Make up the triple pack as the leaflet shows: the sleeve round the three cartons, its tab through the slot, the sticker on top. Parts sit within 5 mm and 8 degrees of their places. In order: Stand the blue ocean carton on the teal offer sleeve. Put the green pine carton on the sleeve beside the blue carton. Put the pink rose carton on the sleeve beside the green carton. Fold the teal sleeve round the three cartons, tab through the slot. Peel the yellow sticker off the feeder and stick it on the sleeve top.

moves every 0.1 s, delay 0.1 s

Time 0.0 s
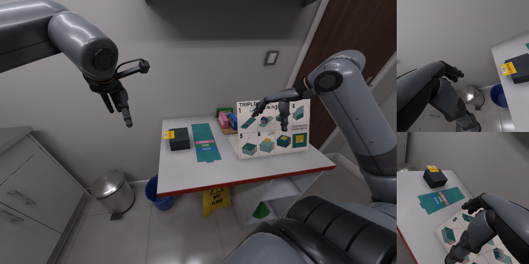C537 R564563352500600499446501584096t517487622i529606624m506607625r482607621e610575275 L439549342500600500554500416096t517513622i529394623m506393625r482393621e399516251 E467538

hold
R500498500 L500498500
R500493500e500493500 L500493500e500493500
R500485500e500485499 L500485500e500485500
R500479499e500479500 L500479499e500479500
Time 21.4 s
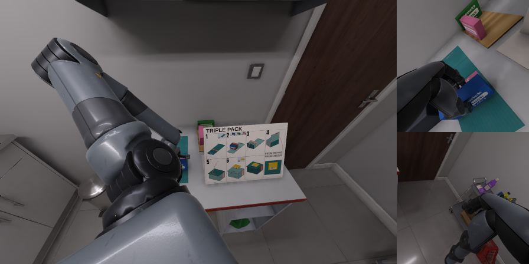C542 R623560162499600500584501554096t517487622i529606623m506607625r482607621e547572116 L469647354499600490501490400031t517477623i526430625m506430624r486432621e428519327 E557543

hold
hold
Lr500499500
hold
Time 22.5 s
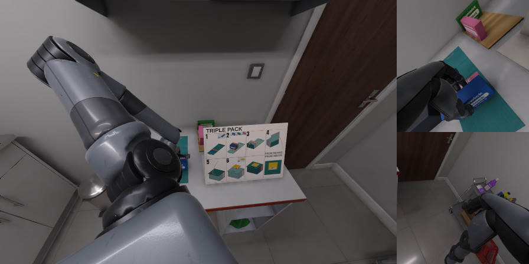C542 R623560162499600500584501554096t517487622i529606623m506607625r482607621e547572116 L469646354499600491501491400041t517482623i526425625m506425624r485424621e428518325 E557543

L505471509501500500500
L511470519503499500500
L517471528504499500500e496496492
L521473536505499500500e498502499
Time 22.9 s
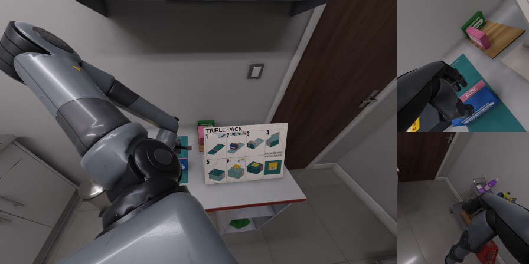C542 R623560162499600500584501554096t517487622i529606623m506607625r482607621e547573116 L472634358498600493501493400041t517482623i526425625m506425624r485424621e425512318 E557543

L522476541505499500500
L522479542505499500500
L523483544505499500500
L523489546505500500500
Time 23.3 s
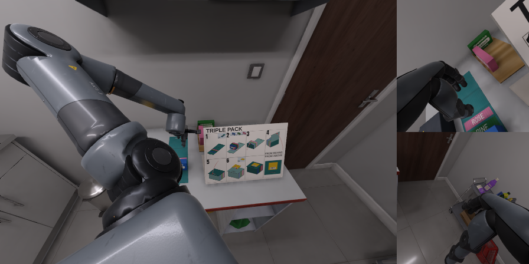C542 R623560162499600500584501554096t517487622i529606623m506607625r482607621e547572116 L481623375498600500503500400041t517482623i526425625m506425624r485424621e426514320 E557543

L522493547505500499500
L521494548505499500500
L521496548505499500500
L522498548505499500500
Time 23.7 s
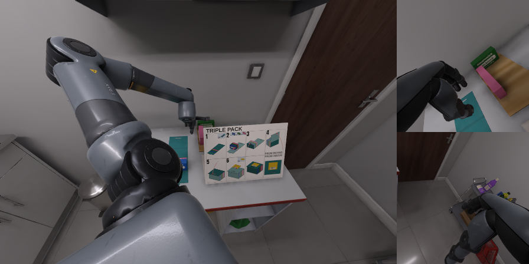C542 R623560162499600500584501554096t517487622i529606623m506607625r482607621e547572116 L491619395498600506504506400041t517482623i526425625m506425624r485424621e432520330 E557543

L522504545505499500500
L524512542505499500500
L525520540505499500500
L526525539505500500500e535527523
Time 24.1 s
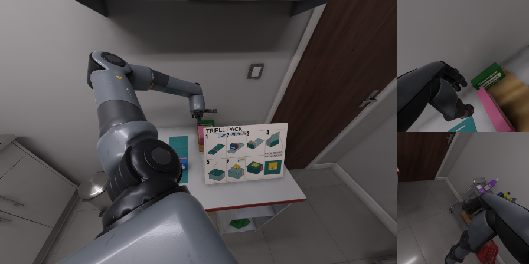C542 R623560162499600500584501554096t517487622i529606623m506607625r482607621e547573116 L501621415498599512506512401041t517482623i526425625m506424624r485424621e442529341 E557543

L526526537506500500500
L526524536506500500500
L521521529504499500500
L515515521503499499500
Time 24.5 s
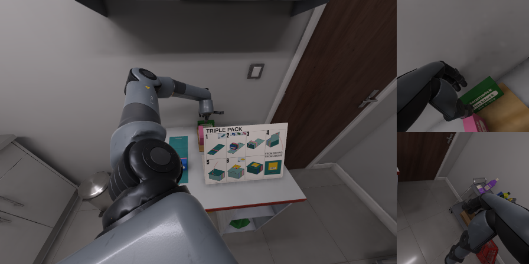C542 R623560162499600500584501554096t517487622i529606623m506607625r482607621e546573116 L512632432498598519506519402041t517482623i526425625m506424624r485424621e458541349 E557543

L508509512503500499500
hold
hold
hold
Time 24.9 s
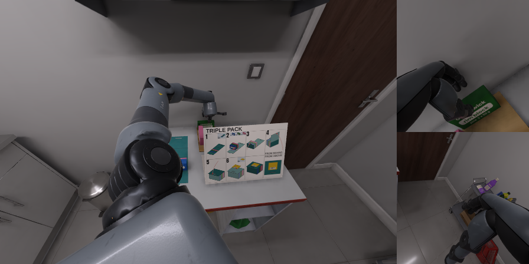C542 R623561162499600500584501554096t517487622i529606623m506607625r482607621e546573116 L517636438499598522507522403041t517482623i526425625m506425624r485424621e465547351 E557543

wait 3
L499500501
Lm500499500
hold
hold
L498505501
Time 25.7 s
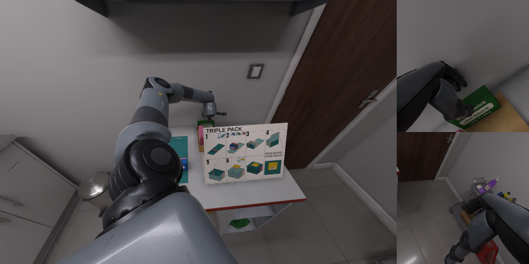C542 R623561162499600500584501554096t517487622i529606623m506607625r482607621e546573116 L517636438499598522507522403040t517482623i526425625m506425624r485424621e464547351 E557543

L497511502
L497517502
L498520503499499500500m500498501
L499520502
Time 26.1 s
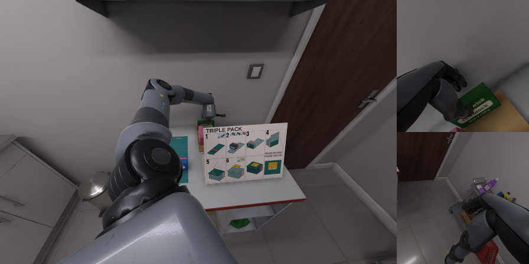C542 R623561162499600500584501554096t517487622i529606623m506607625r482607621e547573117 L516639438499597523507523403041t517482623i526425625m506425624r485424621e466549352 E557543

L499516502
L499510502
hold
Lm500497499
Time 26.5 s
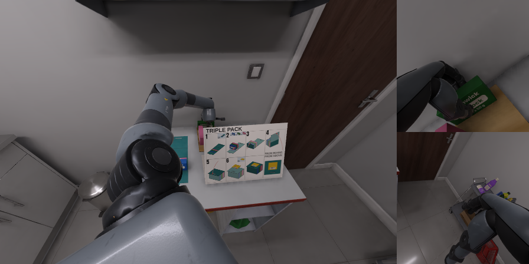C542 R623561162499600500584501554096t517487622i529606623m506607625r482607621e546573116 L516645438498597522508522403041t517482623i526425625m506425625r485424621e468553352 E557543

hold
Lt500497500i500504500m500503500r500503500
Lt500495500i499506500m500504500r500505500
Lt500495500i499506500m500505500r500506500
Lt500496500i499506500m500505500r500506500
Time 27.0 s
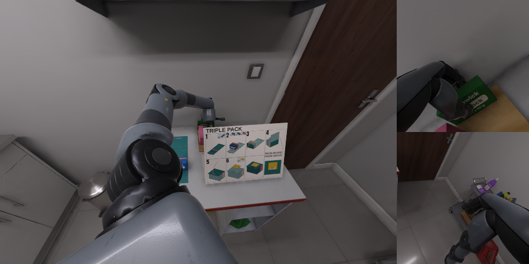C542 R623561162499600500584501554096t517487622i529606623m506607625r482607621e546573116 L516645439498597522508522403035t517480624i526428625m506428625r485427621e468553352 E557543

Lt500496500m500504500r500505500
Lt501500500i500502500m500499500r500504500
Lt500496499i500503499m500500499r500501500
Lt501492498i500505498m500501499r500502499
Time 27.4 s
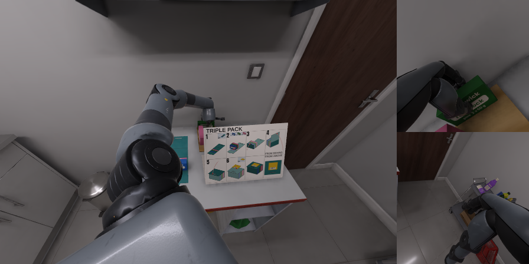C542 R623560162499600500584501554096t517487622i529606623m506607625r482607621e547573116 L516646439498598522508522403029t517477624i525432625m506432625r486432621e468553352 E557543

Lt501490498m500502499
Li500505499m500503500
Lr500501500
L501499500m500502500
L501498500
L501491500
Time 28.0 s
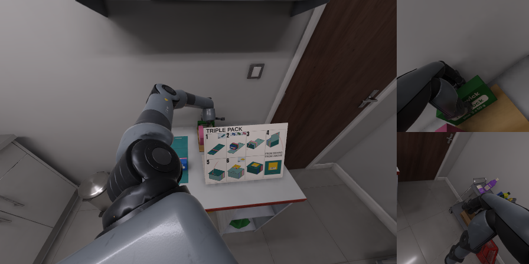C542 R623560162499600500584501554096t517487622i529606623m506607625r482607621e547573116 L516646438498598521508521403027t517476623i525433625m506433624r486432621e468553352 E557543

L499483500
L497472499
L493464497
L483463491498500500500
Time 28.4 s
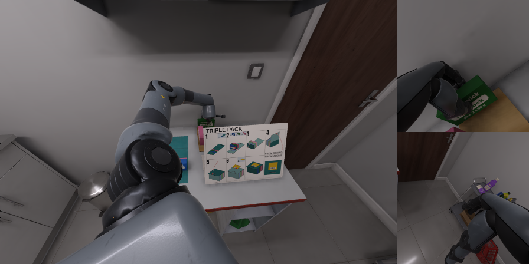C542 R623560162499600499584501554096t517487622i529606623m506607625r482607621e546573116 L515639438498598522508522403027t517476623i525433625m506433624r486432621e465549351 E557543

L472467486497500500500
L463471482496500500500
L458474479495500500500
L457478476495501500500
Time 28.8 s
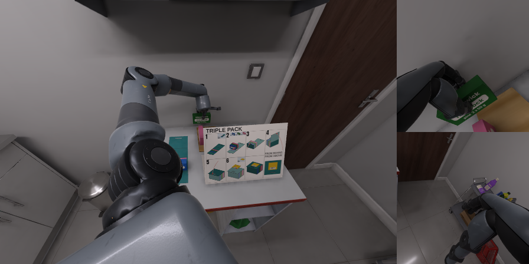C542 R623561162499600500584501554096t517487622i529606623m506607625r482607621e546573116 L505625433499598519508519402027t517476623i525433625m506433624r486432621e451537347 E557543

L459483473495501499500
L463493468495500500500
L467504462496500500500
L470513458496500500500
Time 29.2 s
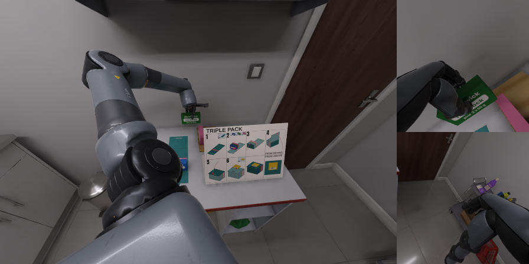C542 R623560162499600500584501554096t517487622i529606623m506607625r482607621e547573116 L488618421499599512507512401027t517476623i525433625m506433624r486432621e438525337 E557543

L471516457495500500500e484487480
L472518455495500500500e485489480
L474518455496500499500
L479520455495500500500
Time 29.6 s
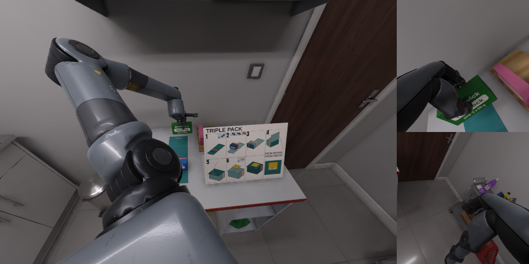C542 R623560162499600499584501554096t517487622i529606623m506607625r482607621e547572116 L475624402499600507506507400027t517476623i525433625m506433624r486432621e430518328 E557543

L486521455494500500500
L495524455493500500500
L501525456493500500500t500491498m500502499r500502499
L503525461495501500500
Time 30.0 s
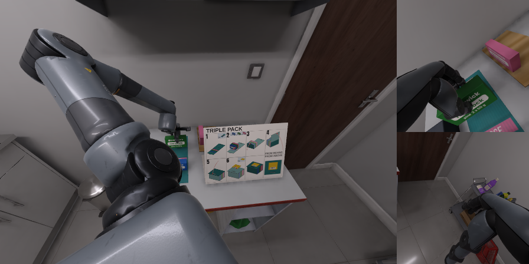C542 R623560162499600500584501554096t517487622i529606623m506607625r482607621e547572116 L469633383500600499506499400027t517476623i525433625m506433624r486432621e428516324 E557543

L503523468496501500500
L502517478
L501510488
L501505495
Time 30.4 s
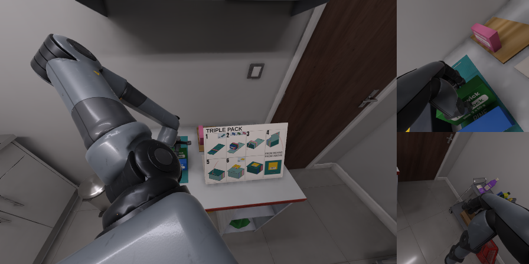C542 R623560162499600500584501554096t517487622i529606623m506607625r482607621e547572116 L470643369500600493505493400026t517476623i525433625m506433624r486433621e429518327 E557543

hold
Lr500501500
hold
hold
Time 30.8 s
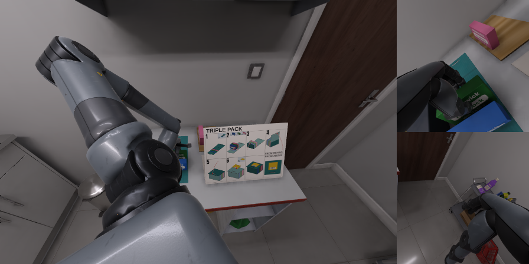C542 R623560162499600500584501554096t517487622i529606623m506607625r482607621e547572116 L470644367500600493505493400026t517476623i525433625m506433624r486433621e430519328 E557543

L499501500498500500500
L499504499497500499500
L499505498497500499500
L499506498497501500500
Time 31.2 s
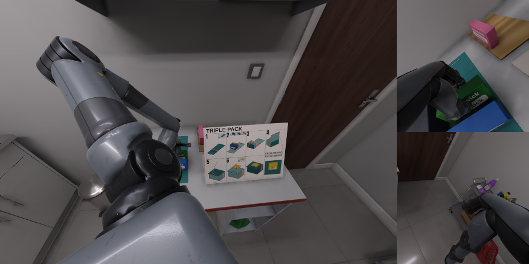C542 R623560162499600500584501554096t517487622i529606623m506607625r482607621e547572116 L470646367501600490505490401026t517476623i525433625m506433624r486432621e430519328 E557543

L499505498
L500503499500500500500
hold
hold
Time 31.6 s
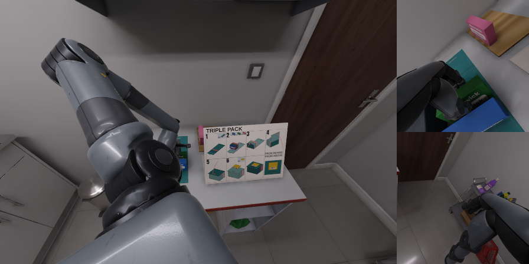C542 R623560162499600500584501554096t517487622i529606623m506607625r482607621e547572116 L469647367501599489505489401026t517476623i525433625m506433624r486432621e431520329 E557543

hold
L500502500t500494499i500504499r500501500
Lt500498500i500501500m500501500
L500502500t500501500i500499500m500499500r500499500
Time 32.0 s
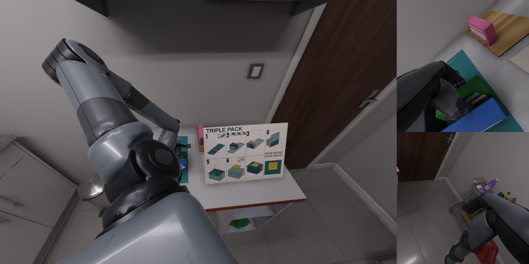C542 R623560162499600500584501554096t517487622i529606623m506607625r482607621e547572116 L470647367501599489505489401027t516476623i525433625m506433624r486433621e431520329 E557543

Lt500501500i500498500m500498500r500498500
L499502501t500502500i500498500m500497500r500497500
Lt500502500i500497500m500497500r500497500
Lt500505500i501494500m500495500r499494500
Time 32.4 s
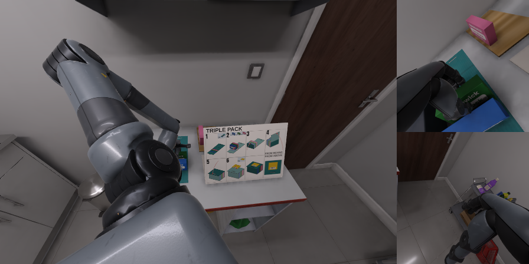C542 R623560162499600500584501554096t517487622i529606623m506607625r482607621e547572116 L469648367501599488505488401031t516478623i526431625m506430624r485430621e431520329 E557543

L500499500t501506500
L500495501t501506500m500497500
L500492501t501503500
L500488500t500501500
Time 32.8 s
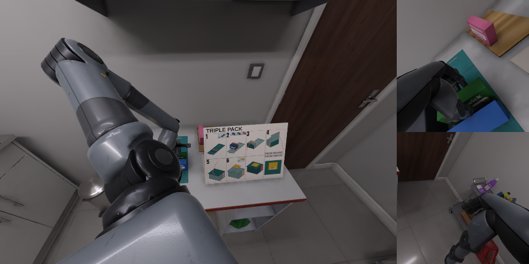C542 R623560162499600500584501554096t517487622i529606623m506607625r482607621e547572116 L469646367501599489505489401042t517484623i526425625m506426624r485425621e431520329 E557543

L500484500t500499500e491492487
L502479501500498500500
L503475502500495500500t500498500m500499500
L505476506500490500500t500498500
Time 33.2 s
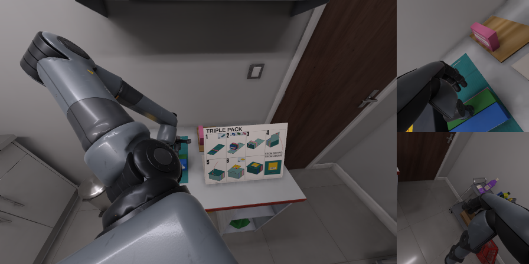C542 R623561162499600500584501554096t517487622i529606623m506607625r482607621e547573116 L470639367501599489507489401042t517484623i526425625m506425624r485425621e428517324 E557543

L509479510500486500500
L511481512500483500500
L511483513500482500500
L510483513500482500500
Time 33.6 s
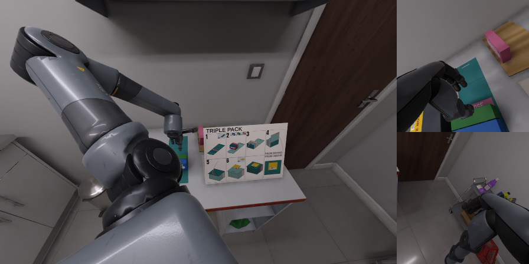C542 R623561162499600500584501554096t517487622i529606623m506607625r482607621e546573116 L473630371503599489529489405041t517482623i526425625m506425624r485425621e426514321 E557543

L510483513500482500500
L511485514500481500500
L512488517500481501500
L512492522500482501500
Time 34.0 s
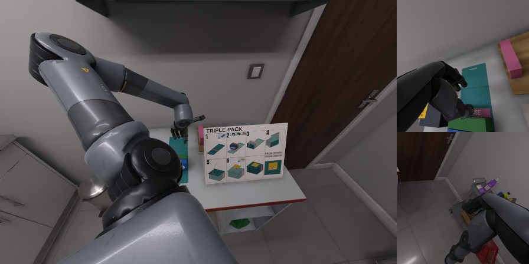C542 R623561162499600500584501554096t517487622i529606623m506607625r482607621e547573116 L478623377506599491554489417041t517482623i526425625m506425624r485425621e428517325 E557543

L513494525500482500500
L513496526501482500500
L512496525501482501500
L512496525500482501500
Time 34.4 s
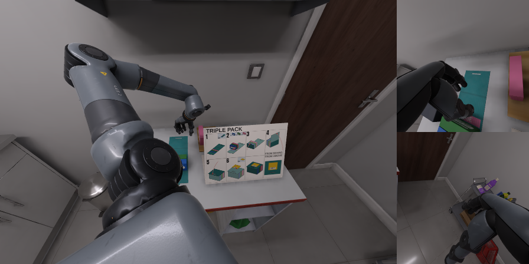C542 R623561162499600500584501554096t517487622i529606623m506607625r482607621e546573116 L484620388508599493575489434041t517482623i526425625m506425624r485425621e434522333 E557543

L513497525500481500500
L514502524501482500500
L515508522501482500500
L516515520501482501500
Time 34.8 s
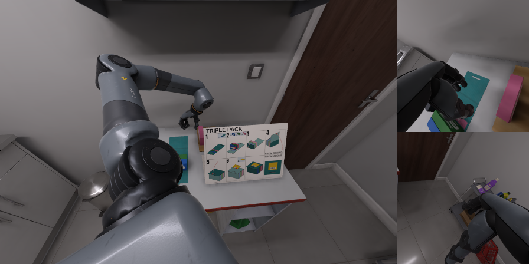C542 R623561162499600500584501554096t517487622i529606623m506607625r482607621e546573116 L490620398509599495590489458041t517482623i526425625m506425624r485425621e443529342 E557543

L517519518501482501500
L518522517501482500500
L517522517501482500500e536524513
L517521517501482500500
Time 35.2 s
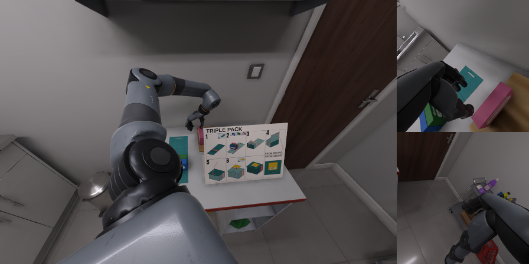C542 R623561162499600500584501554096t517487622i529606623m506607625r482607621e546573116 L497629406510600498598490484041t517482623i526425625m506425624r485425621e456539349 E557543

L516519516501483500500
L512515512500487500500
L507509508501492500500
L503504504501497500500
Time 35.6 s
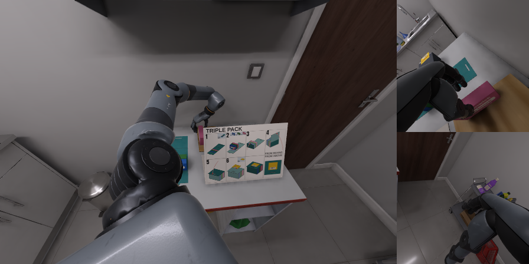C542 R623560162499600500584501554096t517487622i529606623m506607625r482607621e546573116 L503636412509600500599491507041t517482623i526425625m506425624r485425621e473551352 E557543

hold
L500499500500500500500
L500500500
hold
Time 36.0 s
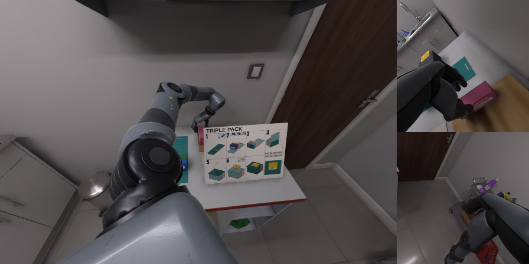C542 R623560162499600500584501554096t517487622i529606623m506607625r482607621e547573116 L504636413509600501599491508041t517482623i526425625m506425624r485425621e474551352 E557543

hold
L501504499
L501508498
L501513498
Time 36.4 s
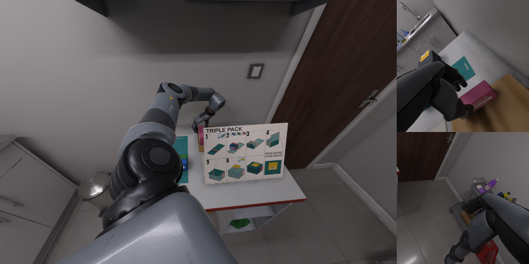C542 R623560162499600500584501554096t517487622i529606623m506607625r482607621e547573116 L504638413509600501599491508041t517482623i526425625m506425624r485425621e474552352 E557543

L501517499
L500516499
L500511500
L499505500
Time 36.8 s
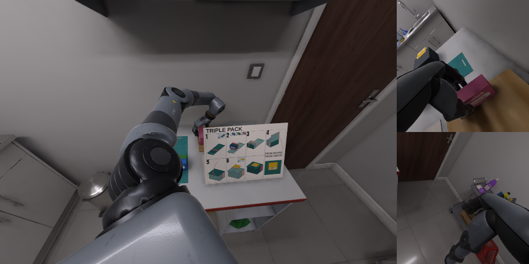C542 R623560162499600500584501554096t517487622i529606623m506607625r482607621e546572116 L504644412509600501599491508041t517482623i526425625m506425624r485425621e476555352 E557543

hold
L500500500
hold
hold
hold
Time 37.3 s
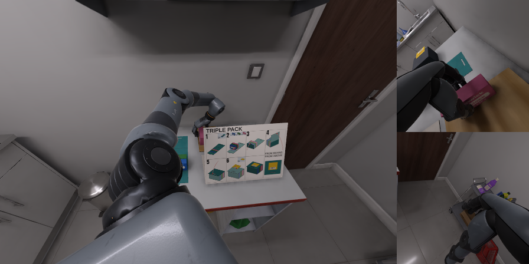C542 R623560162499600500584501554096t517487622i529606623m506607625r482607621e547573116 L504645412509600501599491508041t517482623i526425625m506425624r485425621e477556352 E557543

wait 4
Lt499495500i499505500m500505500r500505500
Lm500509500
L500499500i499505500m500504500r500505500
Lt500496500i500505500m500504500r500505500
Lm500499500
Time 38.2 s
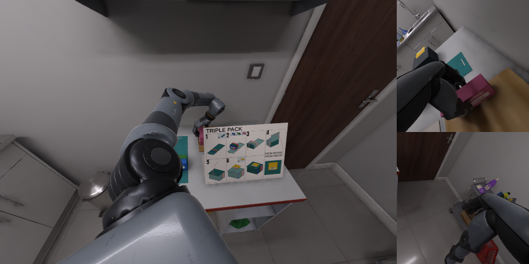C542 R623560162499600500584501554096t517487622i529606623m506607625r482607621e547573116 L504645412509600501599491508031t516478623i526430625m506431624r485430621e477556352 E557543

Lt500496500i500501500
Lt501497499i500502499m500501500r500505500
Lt501494499i500505499r500502499
Lt501492498i499506498m500503499r500502499
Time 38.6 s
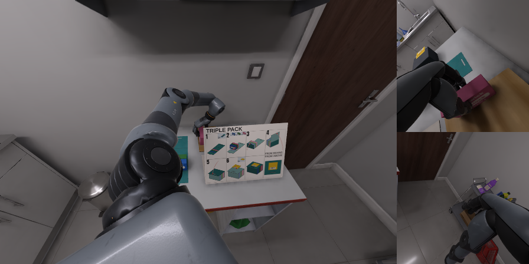C542 R623560162499600500584501554096t517487622i529606623m506607625r482607621e547573116 L504645412509600501599491508028t517476623i525432625m506431624r486434622e477556352 E557543

Lr500502499
Lt500491499i500506499m500502500r500501500
Lt500491498
hold
L500499499
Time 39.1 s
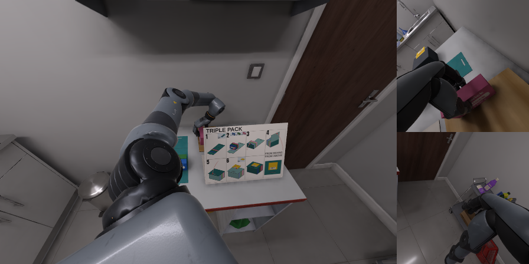C542 R623560162499600500584501554096t517487622i529606623m506607625r482607621e547573116 L504645412509600501599491508026t517475623i525433625m506432625r486433621e477556352 E557543

L500494500
L500486500
L499475500
L497465499500502500500
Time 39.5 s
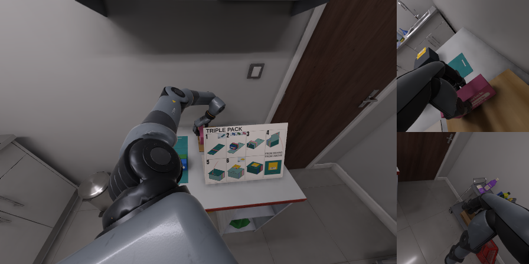C542 R623560162499600500584501554096t517487622i529606623m506607625r482607621e546572116 L505642412509600501599491508026t517475623i525433625m506432625r486433621e475555352 E557543

L492462499499505499500
L483467498498510498500
L475473497498515498500
L470477497498517498500
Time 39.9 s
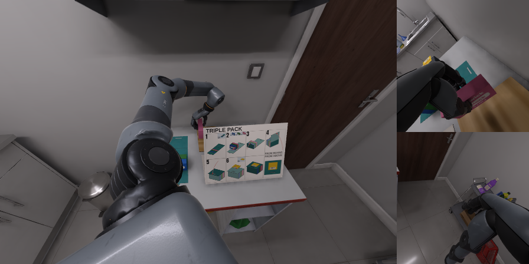C542 R623560162499600500584501554096t517487622i529606623m506607625r482607621e546572116 L499626411511599498599489497026t517475623i525433625m506432625r486433621e462542351 E557543

L469479497497518497500
L469480496497519497500
L470483494497519497500
L471487492497518497500
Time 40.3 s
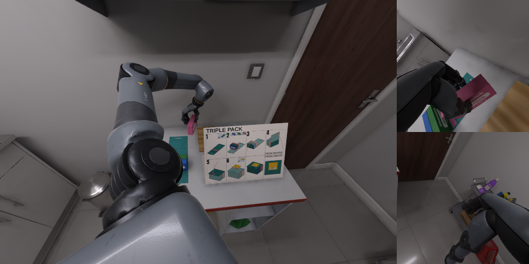C542 R623560162499600500584501554096t517487622i529606623m506607625r482607621e547572116 L488619410513599492595485473026t517475623i525433625m506432625r486433621e450534346 E557543

L473495487497518497500
L475505480497518497500
L477512475497519497500
L478514473497519497500
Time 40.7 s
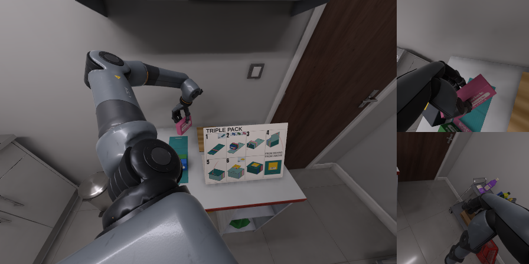C542 R623560162499600500584501554096t517487622i529606623m506607625r482607621e547572116 L476617404514598484584479449026t517475623i525433625m506432625r486433621e438526338 E557543

L479515473497518497500
L479516473497518497500
L481515475497518497500e486491482
L486514479498519497500
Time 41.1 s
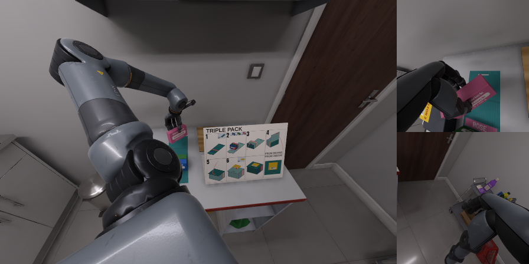C542 R623560162499600500584501554096t517487622i529606623m506607625r482607621e547572116 L467624392513596476565474429026t517475623i525433625m506432625r486433621e431519329 E557543

L494514484498519497500
L501514487497518497500
L506512491497518497500
L507512492497518497500
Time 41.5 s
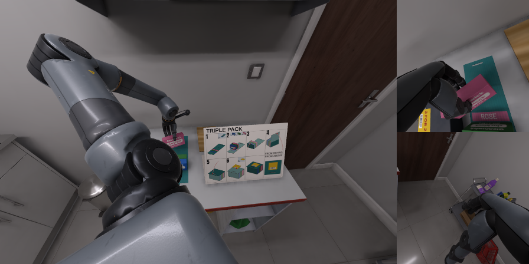C542 R623560162499600500584501554096t517487622i529606623m506607625r482607621e547573116 L464630384510595470541469414026t517475623i525433625m506432625r486433621e428517325 E557543

L506513492498518497500
L506513491498518497500
L505515490498515498500
L504518491499510499500
